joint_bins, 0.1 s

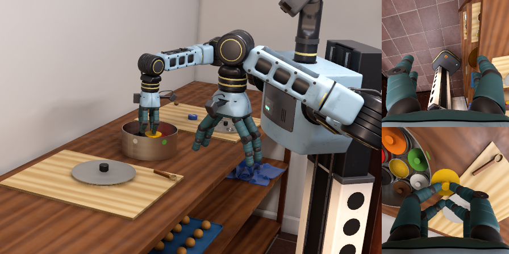R joints 72 89 -76 116 88 -86 -60, 390 -394 909, 1 1 -100, 5 100 1, 10, tips 19 -13 130, 19 13 130, -19 5 128, -19 -5 128. L joints 125 73 -98 107 -72 112 -15, 402 348 1107, -1 0 -100, 63 -78 0, 112, tips 19 66 131, 19 -66 131, -19 -66 131, -19 66 131. Torso joints 664. Base. Camera 854 1457 1536, -30 -90 -30, -95 30 6

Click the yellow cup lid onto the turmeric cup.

126 134 128 119 130 131 89 0 128 128 128 128 128 128 128 129 128 128 128 128 128 128 128 128 128 128 128 255 128 128 128 128 128 128 128 128 128 128 128 128 128 128 128 128
